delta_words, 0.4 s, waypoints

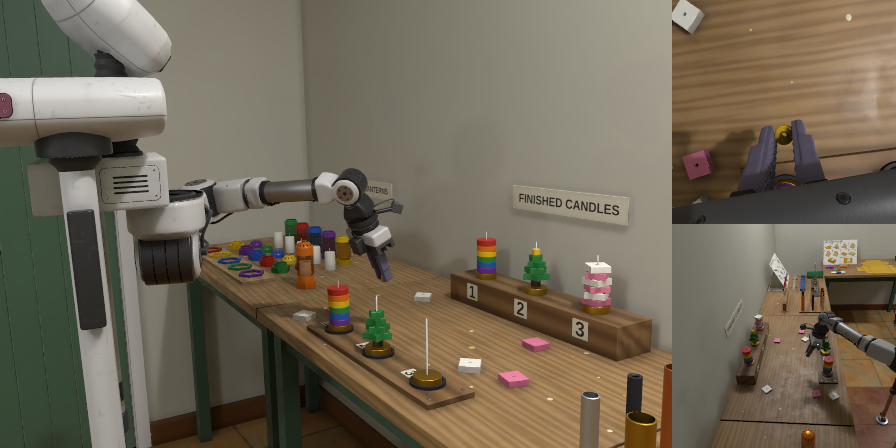R 96 352 1391, 32 93 20, 51 1 -86, 16. Base. Camera 483, -1 17 99, 100 3 0

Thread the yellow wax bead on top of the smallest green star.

R left 22 up 30 near 106 tipnear 1 cw 2 close 4 B500500500
